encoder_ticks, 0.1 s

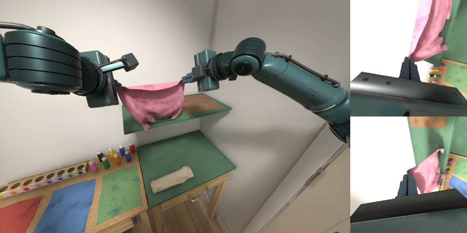R joints 97 56 -67 115 67 -59 -43, 542 -149 1362, 82 43 -39, -40 -7 -91, 2. L joints 144 34 -114 123 62 -64 10, 498 79 1360, 91 -12 -39, -40 -7 -91, 2. Torso joints 508. Base. Head -12 30. Camera 118 -19 1461, 85 -18 -50, -21 -98 0
3154,2680,1289,3362,2814,1374,1556,2,3684,2430,752,3443,2755,1319,2165,2,508,0,0,2048,1912,2390

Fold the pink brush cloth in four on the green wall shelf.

3180,2662,1299,3327,2854,1345,1531,0,3697,2432,767,3409,2814,1324,2113,0,508,0,0,2048,1912,2391
